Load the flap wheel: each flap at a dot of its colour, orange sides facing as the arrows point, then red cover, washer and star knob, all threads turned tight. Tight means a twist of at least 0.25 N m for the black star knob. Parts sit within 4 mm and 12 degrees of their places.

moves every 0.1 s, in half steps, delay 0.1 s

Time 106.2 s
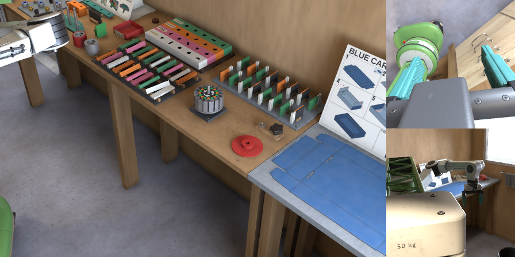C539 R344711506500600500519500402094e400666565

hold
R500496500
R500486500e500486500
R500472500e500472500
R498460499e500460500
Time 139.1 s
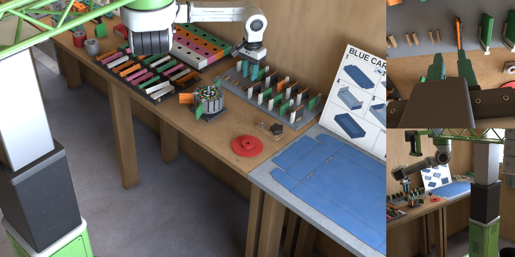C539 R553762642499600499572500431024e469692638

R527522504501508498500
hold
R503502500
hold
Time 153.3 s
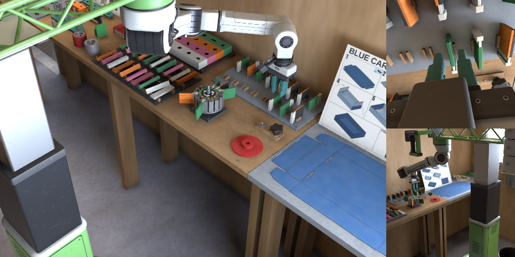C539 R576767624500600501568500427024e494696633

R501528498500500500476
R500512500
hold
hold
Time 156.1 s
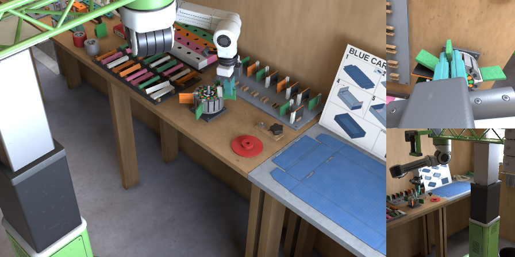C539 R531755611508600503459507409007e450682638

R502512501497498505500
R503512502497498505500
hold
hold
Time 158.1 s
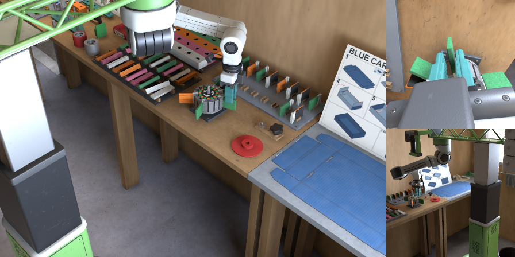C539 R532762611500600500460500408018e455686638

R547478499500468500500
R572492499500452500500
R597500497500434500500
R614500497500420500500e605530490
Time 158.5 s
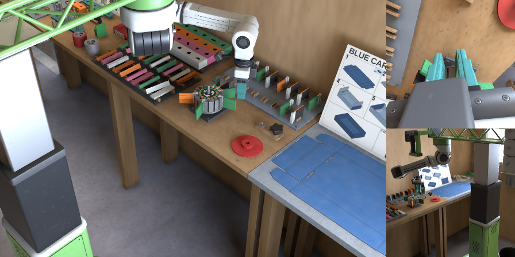C539 R543758611500600500486500401024e464687639

R622500497500414500500e612526483
R619504498500416500500e607524477
R606518499501426498500e593526472
R586530499501440498500e574524471
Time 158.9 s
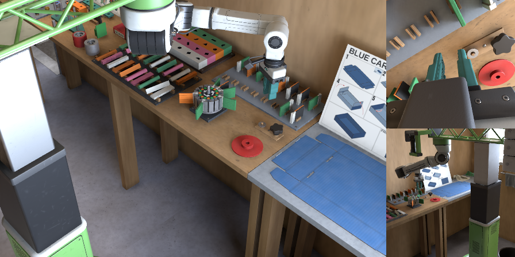C539 R568759611499600500545500411024e487693636

R559532500501458498500
R537526499501474498500
R517516500501488498500
hold
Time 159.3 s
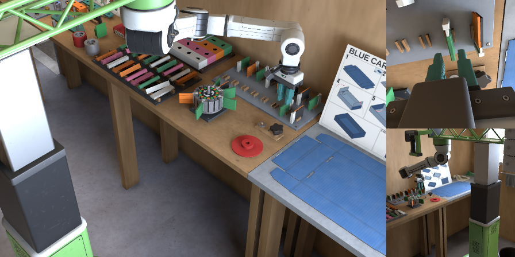C539 R580765611499600500568500426024e500697631

hold
hold
R502520501
R502540501
R500542500
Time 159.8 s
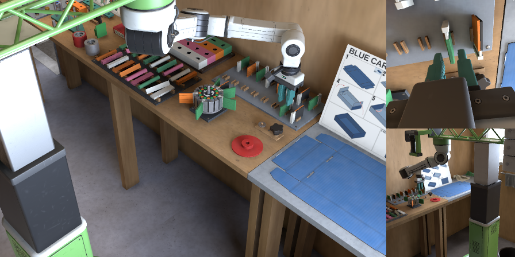C539 R580767611500600500568500427024e500698630

R500528500500500500476
R500512500
hold
hold
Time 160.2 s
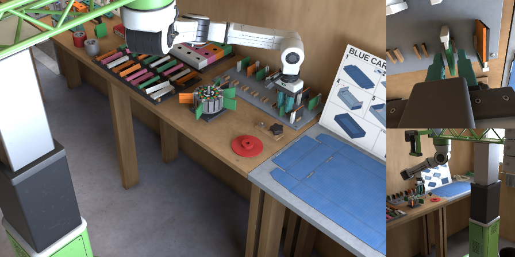C539 R580773611500600500568500427024e500702628

hold
hold
R498496499
R498480499
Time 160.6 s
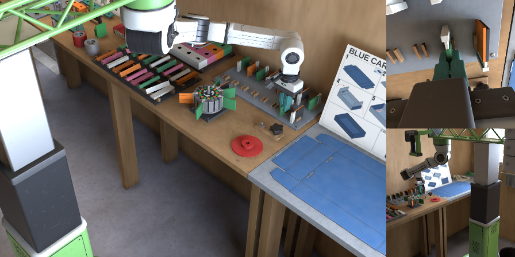C539 R580773611500600500568500427007e500702628

R496458499500496500500e494478513
R478424497498486499500e478468524
R456404493498476499500e458468529
R424414486497458500500e430484527
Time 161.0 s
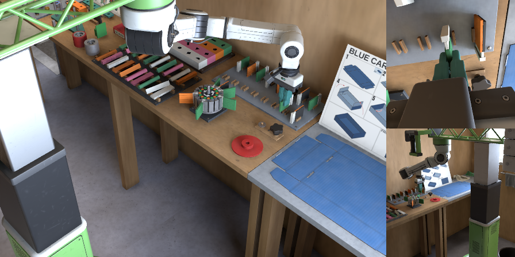C539 R578765611500600500571500430007e498698631

R398442482494444501500e406504519
R376470479493432500500
R364490475494424498500
R360500473494420498500
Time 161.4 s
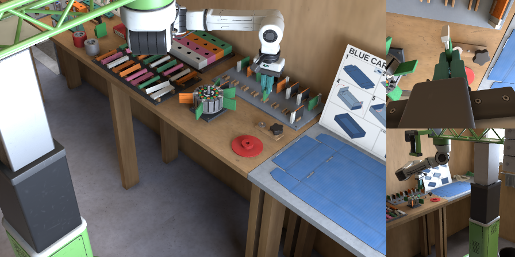C539 R558751607502600498592497461007e479698635

R364502475494422498500e352546460
R378500478495430497500e364528456
R398500482497442498500e384498467
R427506486497458500500e417490476
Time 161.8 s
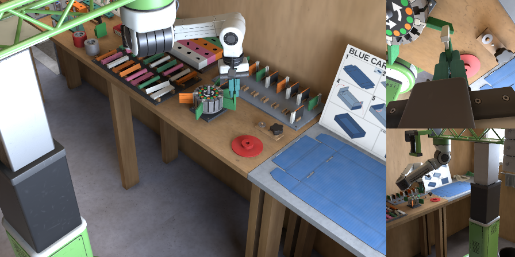C539 R531751602507600496599494514007e449707627

R454512492497474500500e446498479
R479516495498488499500
R493516500500496500500
R497512500
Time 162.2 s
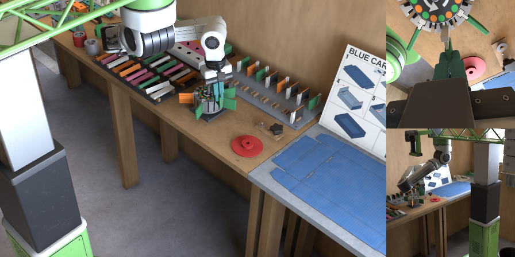C539 R520753600508600496593494535007e436707623

R495506504
R492504504
R491506506
R499508502500500503500
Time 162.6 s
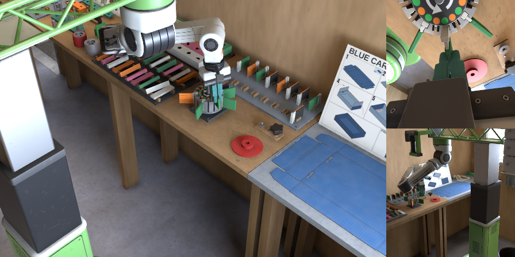C539 R519755601508600497593493535007e434707622

R503512500503498507500
R504512498
hold
R500500500
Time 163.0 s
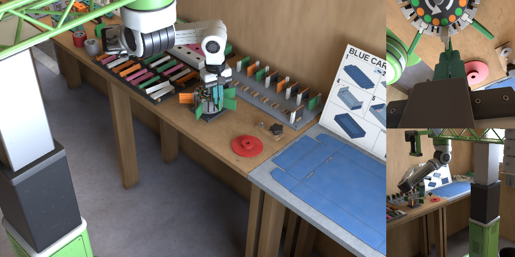C539 R519757601506600498593495536007e436707622

hold
hold
R500512500502500504500
R503526500503500510500
R503536500503500510500
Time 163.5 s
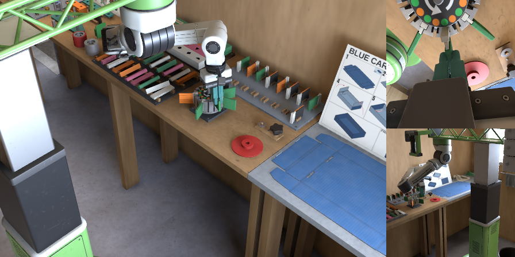C539 R519758601505600498593496536007e437708622

R501538498504500505500
R501532498
R500522500500500500511
R500514500
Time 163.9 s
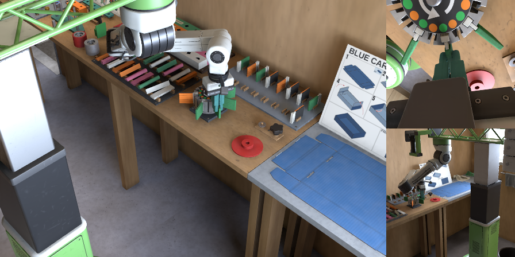C539 R520765600500600501593500535007e440710622

hold
hold
hold
hold
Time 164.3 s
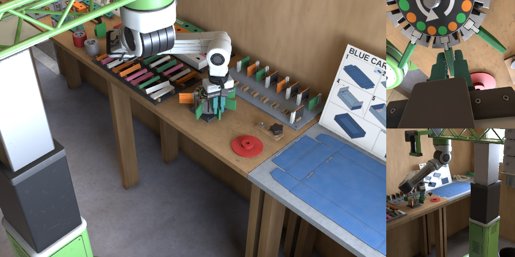C539 R520767600500600500593500535018e440711621

R500494500
R500478500e505486511
R503462500500502500506
R514460500500508500500
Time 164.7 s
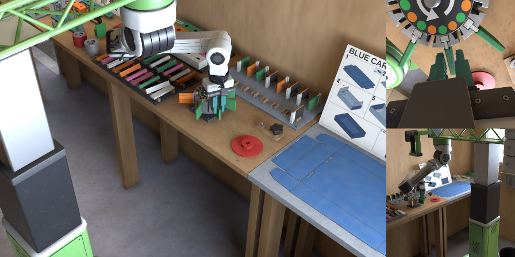C539 R520765601500600500594500535018e440710622

R532468500500514500500
R561482504500528500500
R589492506500542500500
R615498507500554500500
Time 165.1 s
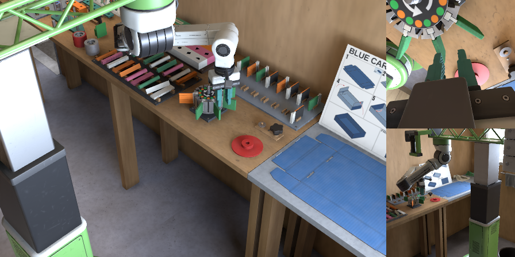C539 R527758601500600500597500525024e448707627

R632500507500562500500e640470530
R641500508500564500500e644462520
R642498509501566498500e639462507
R642500509501566498500e634464494
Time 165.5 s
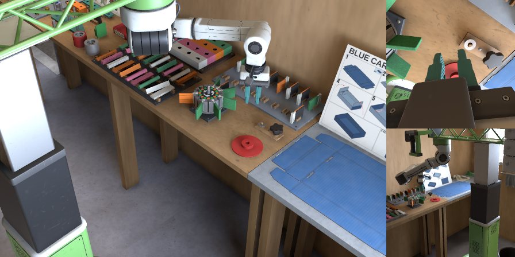C539 R553758603499600500598501482024e477701634

R640504510501564498500e627468482
R625516510501558498500e610478472
R602528508501550498500e589490467
R570532508501534498500e561498472
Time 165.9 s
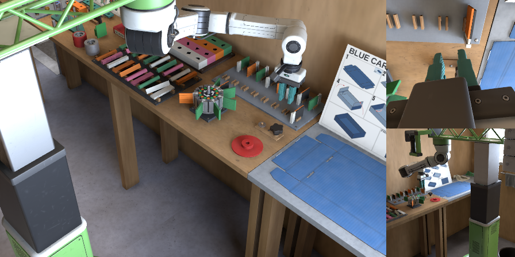C539 R582760605499600500580501440024e504695630

R544530507501520498500e535504481
R519518504501510498500e514504490
hold
hold
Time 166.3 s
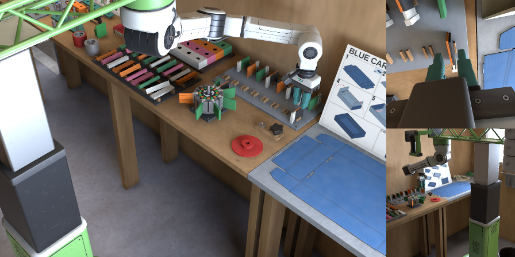C539 R593765606499600500568501427024e513695626

R499500502
hold
R500512500
R502532501
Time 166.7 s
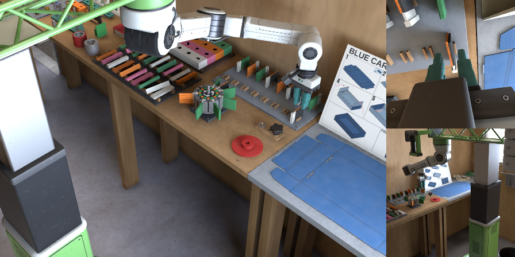C539 R593766606500600500568500427024e513695626

R502542501
R500534500
R499520502500500500476
hold
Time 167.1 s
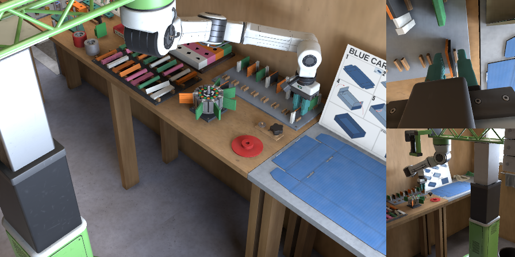C539 R593773606500600500568500427024e514698624

R498502499
hold
hold
hold
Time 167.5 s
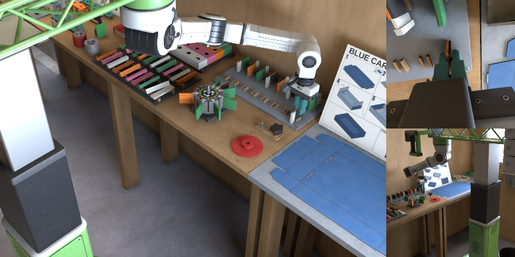C539 R593774606500600500568500427007e514699623

R500490500
R500472500
R490446500500506500500e491472520
R476418500500516500500e477456533
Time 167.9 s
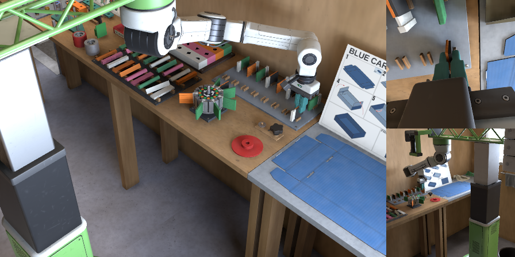C539 R592770606500600500568500427007e513698624

R451408500501532498500e459454542
R425422499503550500500e436460546
R401450499504566501500e417470545
R385476500504580501500e401476540
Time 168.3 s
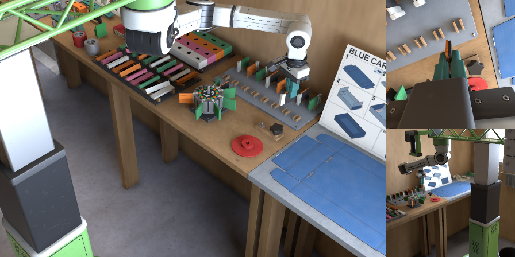C539 R580753606501600502545501411007e505689632

R375494498503586500500e388480534
R372500498503588500500e380478528
R370500497501588498500e376474520
R372500498502588497500e370470511
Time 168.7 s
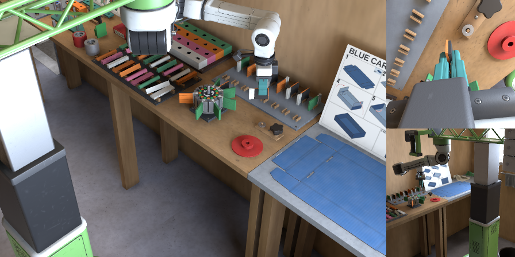C539 R555751606504600504485504401007e482685639

R383500496502580497500e380464504
R400500496501568498500
R426504497498552499500
R451508500498534499500
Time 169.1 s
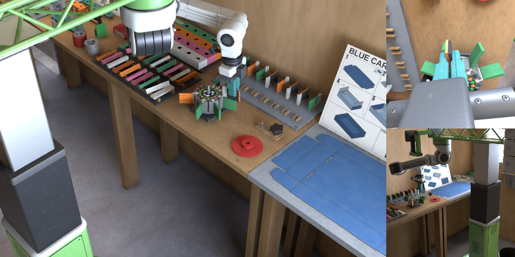C539 R532752605508600501436506423007e457677641

R473514500500518500500
R488516499500508500500
R496514499500502500500
R496508499
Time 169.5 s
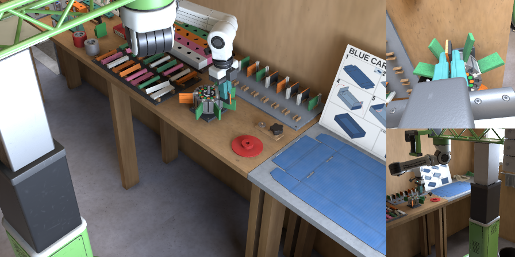C539 R527754605509600500427506432007e449676639

R494502501
R493500500
R494504501500500503500
R500510500501500506500
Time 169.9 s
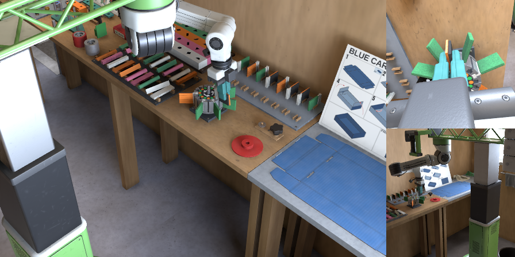C539 R526755605510600500427507432007e447677639

R504512501500498507500
hold
hold
hold
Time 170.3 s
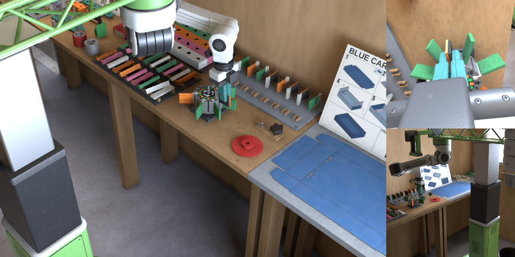C539 R526757605506600500427504432007e450678639

R500512500501500506500
R503526500500500510500
R503538500500500510500
R500538500501500506500
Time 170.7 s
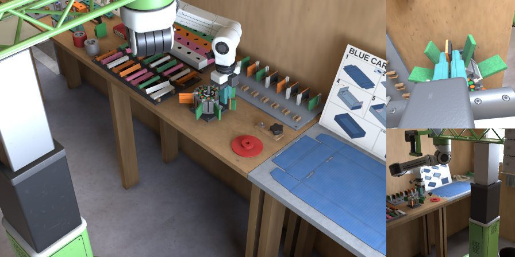C539 R527760605502600500427501431007e453679640

R500532500
R500522500500500500511
R500510500
R500502500
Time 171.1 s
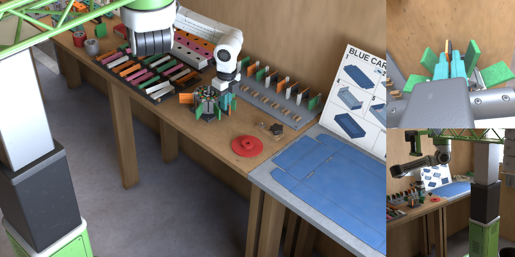C539 R527767605500600500427500432007e456683639

hold
hold
hold
R500496500
R500482500
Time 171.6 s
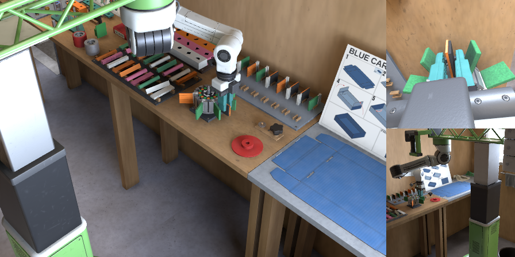C539 R527767605500600500427500432018e456683639

R500464503500498500506
R506448519500490500500
R511444537498480499500e492464504
R519462564498464499500
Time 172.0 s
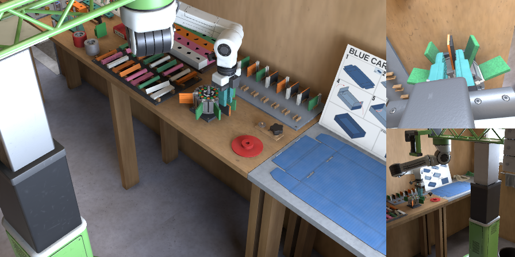C539 R527760606500600500429500430019e455680640

R527484587500450497500
R535498610498440496500
R539500622498432496500
R540500628500428497500e516510501
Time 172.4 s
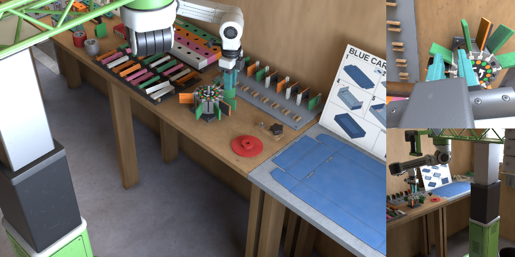C539 R533755624502600499456500410024e452678640

R541500629501428496500e527506504
R542500632501428496500e538506505
R539500632501428496500e544508504
R540504631503430495500e558508504
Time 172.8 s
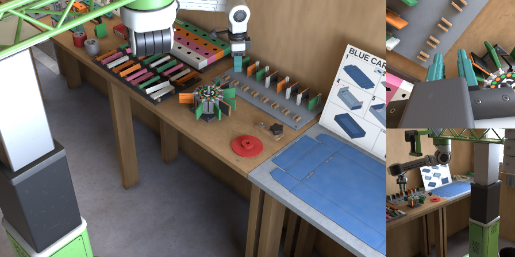C539 R541755651505600500507499400024e458680640

R539514625505432496500e569512502
R535532610504438498500e577518498
R529546591502450497500e573524493
R520542565504466498500
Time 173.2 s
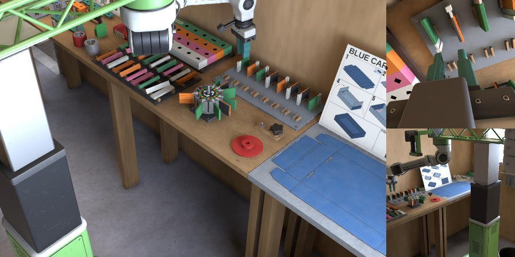C539 R548758677506600503554500416024e472683641

R513532541504478498500
R506516519
hold
hold
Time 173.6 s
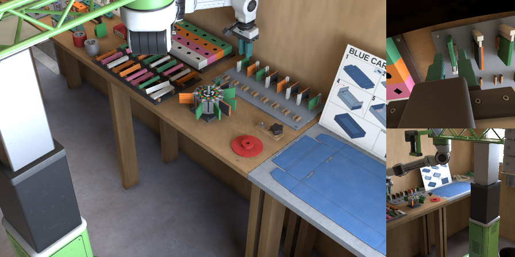C539 R551765687506600505568500427024e481686639

hold
hold
R501522498500498500500
R501542498
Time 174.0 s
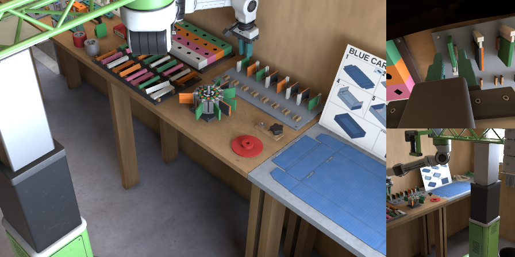C539 R551765687506600506568500427024e481686639

R501542498
R500526500500500500476
R500512500
R500504500
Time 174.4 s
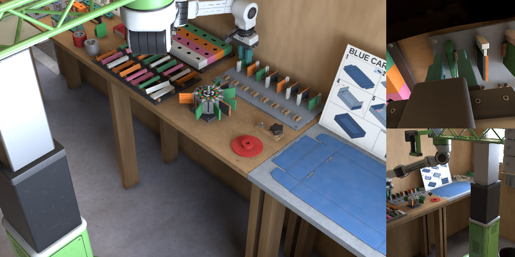C539 R551773687506600506569500427024e483690637

hold
hold
hold
hold
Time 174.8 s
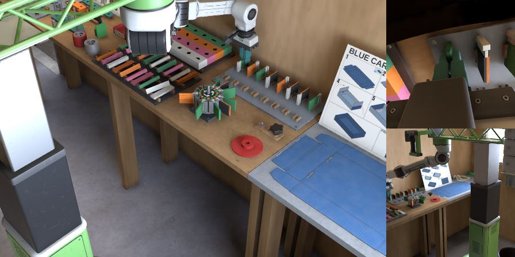C539 R551774687506600506569500427008e484691637

hold
R500496500
R501482498
R498462496500498500500
R488434489502492501500e460460516
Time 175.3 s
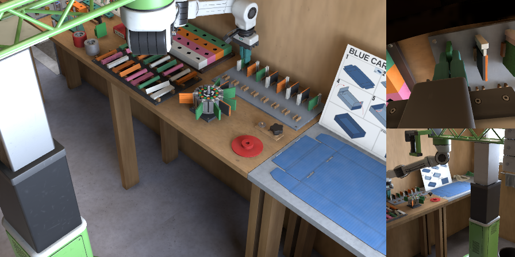C539 R551771687506600506569500427007e483690638

R477414477503484500500e437450520
R457414457500470500500e418452516
R442432440500456500500
R426460424502446501500
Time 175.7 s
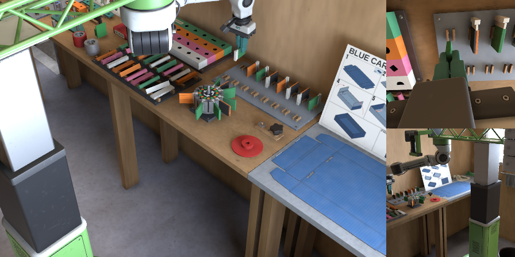C539 R545755681505599509580501439007e471681641

R414484413503438502500e398490489
R406496407503434502500e404496484
R406500405502432504500e410502479
R407502406502432504500e420506475
